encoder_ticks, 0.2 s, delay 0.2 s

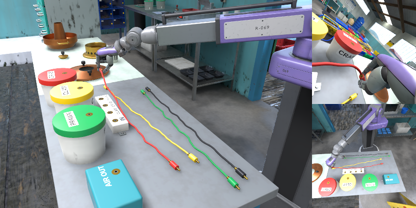R joints 51 82 206 -6 -27 3, 585 -656 120, 14 -27 -95, 61 -74 30, 0, tips 14 35 122, 16 60 122, 7 32 70, -8 28 64, -17 31 56. Torso joints 697. Base. Camera 1045 359 521, -54 -70 -47, -80 61 0
2629,2978,206,1983,1738,2078,0,14,35,122,16,60,122,7,32,70,-8,28,64,-17,31,56,697,0,0,2048

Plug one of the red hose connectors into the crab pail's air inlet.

2627,3006,227,2026,1709,2246,0,17,52,115,19,45,117,7,32,70,-8,29,63,-17,31,57,697,0,0,2048
